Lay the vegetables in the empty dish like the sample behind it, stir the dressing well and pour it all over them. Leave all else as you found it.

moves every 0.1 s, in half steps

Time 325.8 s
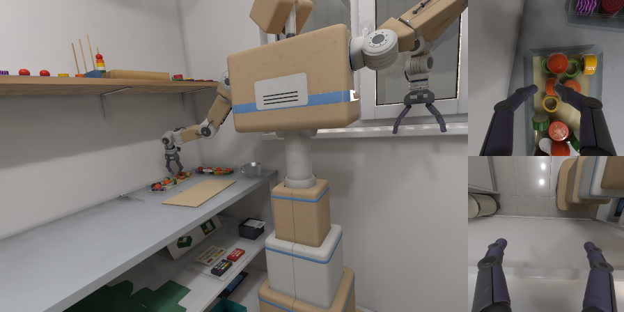C510 R672536484500600500418500558126t500426646i500574647e681429445 L400581614494593535592518467027t500522646i500479647e466517568

L485488504504500508500
L489478502
L494466501
L498458499
L501462498
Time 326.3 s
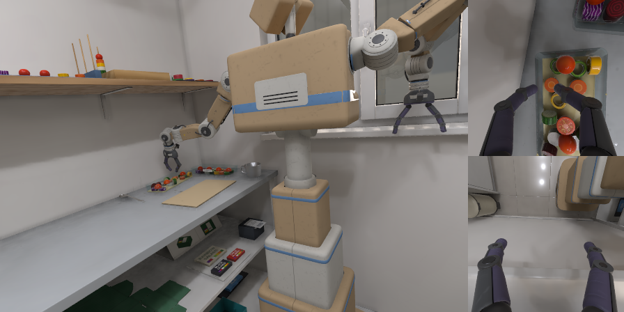C510 R672536484500600500418500558126t500426646i500574647e681429445 L398575615491593537592522467026t500521646i500479647e466517569

L501476498
L499488497
L499494497
hold
hold
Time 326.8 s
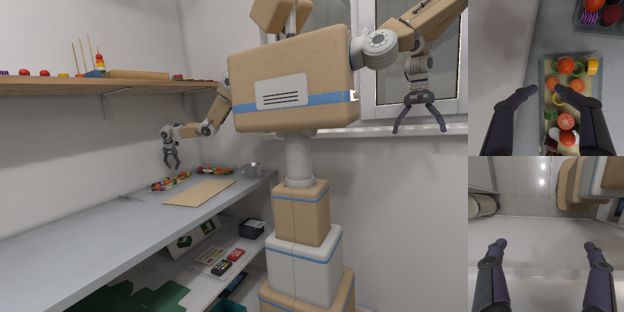C510 R672536484500600500418500558126t500426646i500574647e681429445 L398572615491593537592522467026t500521646i500479647e466517569

L502500477494488498500t500509500i500492499
L501506452485474497500
L500510422473456496500
L498514404466446496500t500502500i500497500
L499512417470452498500
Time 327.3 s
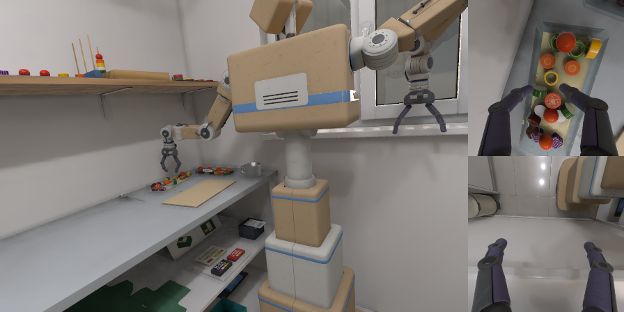C510 R672536484500600500418500558126t500426646i500574647e681429445 L398575601486597518598516490042t500530646i500471646e466521562

L500508440478464500500
L499504466487480501500
L500500486494492501500
hold
hold
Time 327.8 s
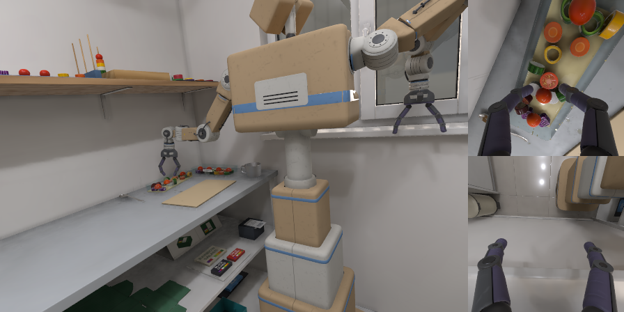C510 R672536484500600500418500558126t500426646i500574647e681429445 L398576592483599504598516506043t500530646i500471646e465522557

hold
L499508497
L499520497
L501532496500502500500
L501536496
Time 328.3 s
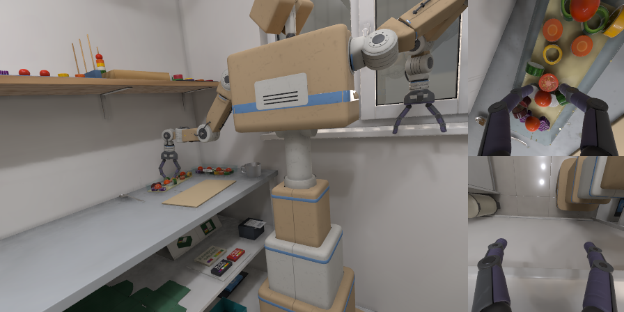C510 R672536484500600500418500558126t500426646i500574647e681429445 L397580592483599504599516505043t500530646i500471646e465522558

L502534497500502500500
L501524498
L499512497
L499502497
hold
